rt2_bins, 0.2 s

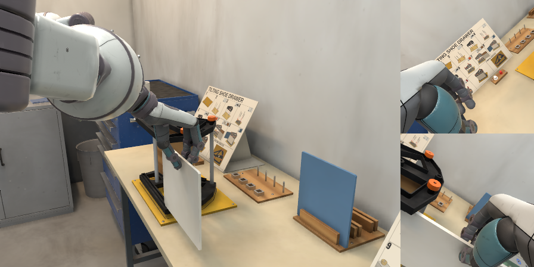R 620 -231 229, 13 1 -99, 99 2 13, 1, tips 22 47 153, 34 68 154, 9 67 154. L 620 476 336, 0 0 -100, -97 26 0, 20, tips 21 -38 153, 34 -78 155, 9 -78 154. Base. Camera 330 -981 547, 40 87 -30, 91 -42 -1

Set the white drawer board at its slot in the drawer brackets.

0 128 134 128 128 128 128 255 128 128 128 128 128 128 128 128 128 128 128 128 128 128 128 211 128 128 128 128 128 128 128 128 128 128 128 128
